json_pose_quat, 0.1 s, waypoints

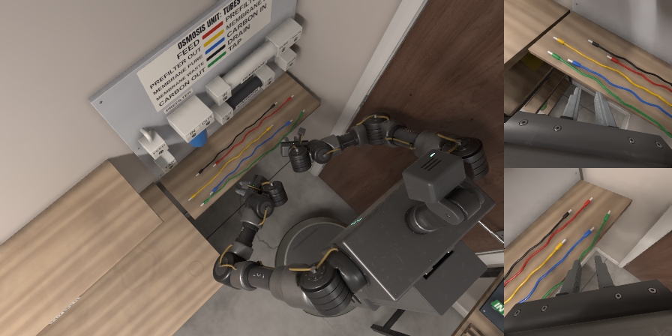R 527 -98 938, 56 -39 -73, -57 -82 0, 25. L 500 195 938, 62 28 -73, 41 -91 0, 26. Base. Camera 195 400 2321, 23 -20 -95, -64 -77 1
{"right": {"position": [0.527, -0.098, 0.938], "rotation": [0.111, 0.887, -0.280, 0.350], "gripper": 0.025}, "left": {"position": [0.500, 0.195, 0.938], "rotation": [0.078, -0.910, -0.194, -0.358], "gripper": 0.026}, "base": [0.000, 0.000, 0.000]}

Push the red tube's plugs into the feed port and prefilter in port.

{"right": {"position": [0.545, -0.100, 0.933], "rotation": [0.110, 0.887, -0.278, 0.351]}, "left": {"position": [0.507, 0.191, 0.934], "rotation": [0.077, -0.908, -0.209, -0.355]}, "base": [0.000, 0.000, -0.001]}
